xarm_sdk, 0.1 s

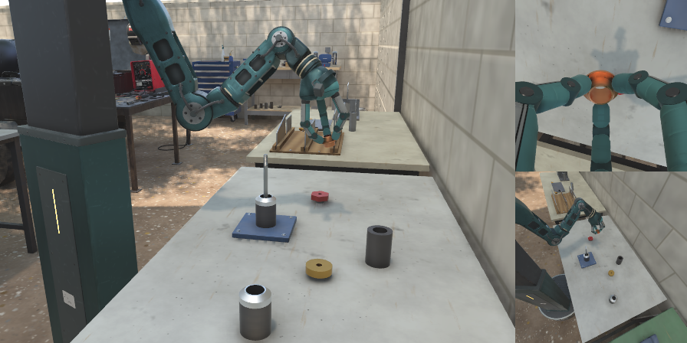R 308 -384 210, 12 -19 -98, 1 98 -19, 25, tips 0 -20 151, 18 11 152, -18 11 152. Base. Camera -617 -855 419, 77 57 -28, 59 -81 -1
arm.set_servo_cartesian([308.4, -384.1, 210.0, -169.2, 6.7, -179.5])
arm.set_gripper_position(142)
arm.move_thumb(0.0, -19.7, 151.2)
arm.move_index(18.4, 10.6, 152.0)
arm.move_middle(-18.3, 10.6, 152.2)
base.move(0.0, 0.0, 0.0)

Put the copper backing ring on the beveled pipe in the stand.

arm.set_servo_cartesian([259.1, -362.3, 221.7, -172.9, 5.7, -184.9])
arm.set_gripper_position(56)
arm.move_thumb(0.0, -11.9, 148.0)
arm.move_index(6.0, 3.7, 146.1)
arm.move_middle(-5.9, 3.6, 146.3)
base.move(-0.2, 0.0, 0.0)
